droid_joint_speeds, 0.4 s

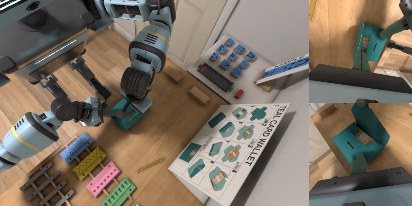R joints 113 37 -91 130 -133 53 44, 449 10 827, 38 62 -69, 86 -51 1, 0. L joints 143 22 -102 91 110 -85 -23, 526 78 908, -3 -1 -100, -100 -1 3, 1. Torso joints 298. Base. Camera 716 -83 1510, -23 35 -91, 72 68 8

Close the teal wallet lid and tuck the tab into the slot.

[0.00, 0.00, 0.00, 0.00, 0.00, 0.00, 0.00, 1.00, -0.02, -0.02, 0.00, -0.06, -0.01, -0.01, -0.05, 1.00, 0.000, 0.000, 0.000, 0.000]
